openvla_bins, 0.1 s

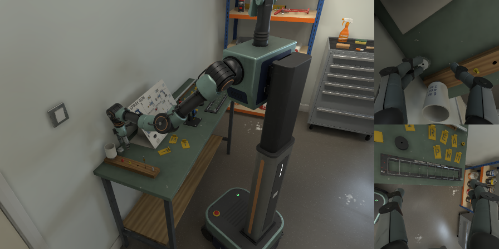R 312 -378 1792, -17 45 87, 26 -83 48, 126, tips 0 -75 146, 12 74 147, -12 74 147. L -359 113 1438, 5 77 64, 58 50 -64, 54, tips 0 36 146, 12 -34 146, -12 -35 146. Base. Camera 979, -3 -82 -57

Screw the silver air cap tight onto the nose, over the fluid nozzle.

128 128 128 128 128 128 255 128 128 128 128 128 128 128 128 128 122 124 130 122 138 141 109 128 128 128 128 128 128 128 128 128 128 128 128
